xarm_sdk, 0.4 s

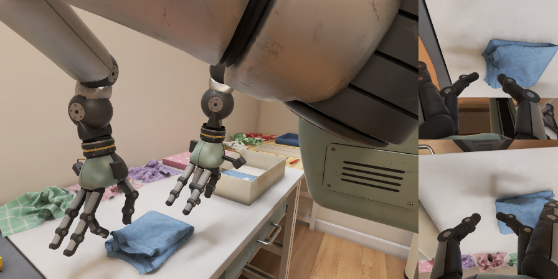R 374 -2 98, 11 2 -99, -2 100 1, 28, tips 0 -23 145, 23 100 132, 0 22 146, -23 103 129. L 459 191 79, -18 -7 -98, 1 -100 7, 34, tips 0 27 145, 23 -103 129, 0 -25 147, -23 -100 131. Base. Camera 66 456 352, 54 -82 -19, -83 -55 5
right.set_servo_cartesian([373.6, -1.6, 97.7, 179.2, 6.1, -178.9])
right.set_gripper_position(187)
right.move_thumb(0.0, -23.4, 144.9)
right.move_index(23.0, 99.8, 131.6)
right.move_middle(0.0, 22.1, 146.5)
right.move_ring(-23.0, 102.6, 129.2)
left.set_servo_cartesian([459.3, 191.3, 78.8, 176.1, 10.4, 0.0])
left.set_gripper_position(230)
left.move_thumb(0.0, 26.5, 145.5)
left.move_index(23.0, -102.9, 128.9)
left.move_middle(0.0, -25.3, 147.1)
left.move_ring(-23.0, -100.4, 131.2)
base.move(0.0, 0.0, 0.0)

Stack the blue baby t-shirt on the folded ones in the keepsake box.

right.set_servo_cartesian([373.7, -1.8, 97.7, 179.1, 6.0, -178.9])
right.set_gripper_position(188)
right.move_thumb(0.0, -23.5, 144.8)
right.move_index(23.0, 103.0, 128.4)
right.move_middle(0.0, 22.2, 146.4)
right.move_ring(-23.0, 101.9, 129.4)
left.set_servo_cartesian([483.1, 158.1, 110.6, 179.4, 11.1, 0.3])
left.set_gripper_position(242)
left.move_thumb(0.0, 26.9, 145.4)
left.move_index(23.0, -102.8, 128.9)
left.move_ring(-23.0, -103.7, 127.9)
base.move(0.0, -0.2, 0.0)
